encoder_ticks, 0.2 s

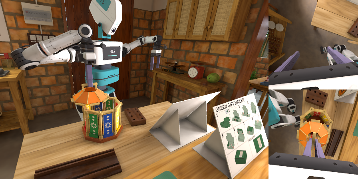R joints 72 83 -41 128 -72 115 -14, 299 -358 304, 1 1 -100, 88 -47 0, 13. L joints -15 109 29 117 -67 94 -145, 350 375 300, 0 0 -100, 0 -100 0, 128. Torso joints 366. Base. Camera 849 -808 538, -48 80 -35, 84 53 6
2862,2987,1582,3501,1230,3356,1890,13,1881,3286,2383,3381,1280,3112,399,128,366,0,0,2048

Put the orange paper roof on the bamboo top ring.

2981,2890,1446,3486,1211,3349,1966,0,1882,3284,2382,3384,1278,3112,401,128,368,0,0,2048
